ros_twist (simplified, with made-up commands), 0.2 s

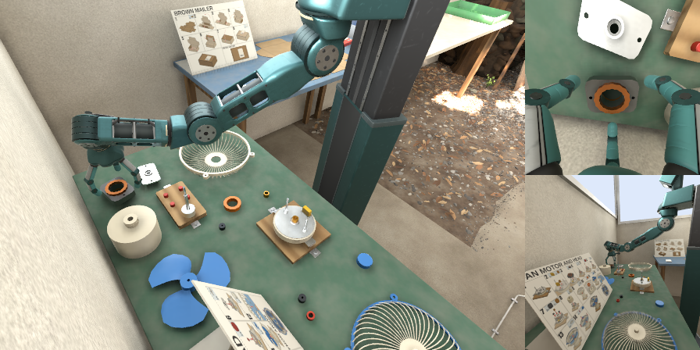R 647 -27 835, 0 0 -100, -10 99 0, 106, tips 0 -61 152, 53 30 153, -53 30 152. Base. Camera 403 676 1479, -21 -69 -69, -97 24 5

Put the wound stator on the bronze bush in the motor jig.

twist: {linear: {x: 0.000, y: -0.001, z: -0.063}, angular: {x: 0.00, y: 0.00, z: 0.00}}
gripper: {position: 0.106}
thumb: {thumb_x: 0.000, thumb_y: 0.000, thumb_z: 0.000}
index: {index_x: 0.000, index_y: 0.000, index_z: 0.000}
middle: {middle_x: 0.000, middle_y: 0.000, middle_z: 0.000}
cmd_vel: {linear: {x: 0.000, y: 0.000}, angular: {z: 0.00}}
